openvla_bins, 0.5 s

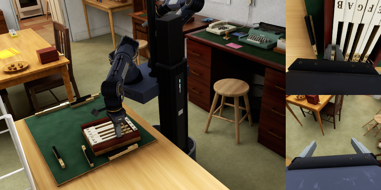R 35 -540 2217, -62 35 70, 48 -53 70, 110. L -110 170 1331, 9 87 48, -44 -40 81, 11. Base. Camera 844, -9 -87 -48

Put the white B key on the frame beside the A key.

128 128 128 128 128 128 255 128 128 128 128 128 128 61 128 128 128
